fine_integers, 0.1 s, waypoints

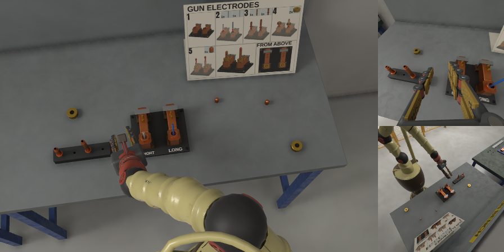R 567 155 187, 76 -7 -65, -9 -100 0, 38. Camera 38 174 1428, 35 -17 -92, -44 -90 0
56746,15501,18724,28155,-1193,13007,3799

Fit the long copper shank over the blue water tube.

58260,20055,18464,28062,-1499,13214,3799
